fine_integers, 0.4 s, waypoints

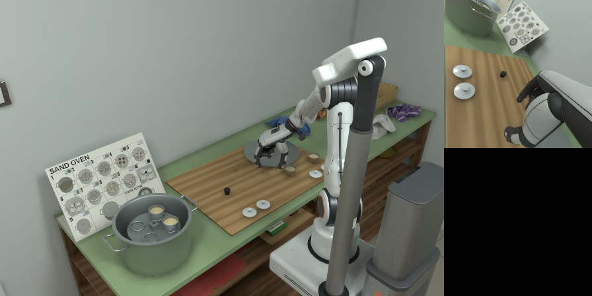R 538 -179 118, 3 -1 -100, 73 68 2, 44, tips 21 21 177, 21 112 178, 9 62 105, -14 57 94, -30 55 84. Base. Camera -504 925 1110, 67 -54 -51, -64 -77 -2
53841,-17899,11798,12358,28494,46,4440,2106,2116,17659,2142,11168,17817,895,6205,10529,-1425,5724,9388,-3006,5540,8418,0,0,0

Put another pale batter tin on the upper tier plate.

53189,-31221,8937,12272,28882,-48,4518,2119,2129,17659,2143,11142,17819,895,6228,10534,-1429,5722,9382,-3012,5559,8389,-21,2,-1
